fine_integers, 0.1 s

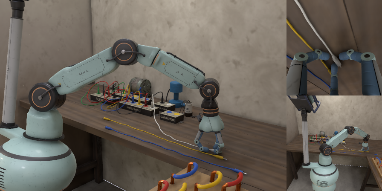R 315 -574 3, 0 -10 -99, 54 -84 9, 28, tips 0 -22 133, 19 11 133, -19 11 133. Base. Camera -757 -1166 560, 72 64 -26, 66 -75 -1
31480,-57424,325,29183,8561,-408,2766,0,-2182,13283,1907,1088,13280,-1881,1083,13296,0,0,0

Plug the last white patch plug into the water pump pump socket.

31482,-57447,-140,29210,8641,-330,2805,0,-2164,13315,1925,1106,13321,-1901,1103,13310,0,-1,0
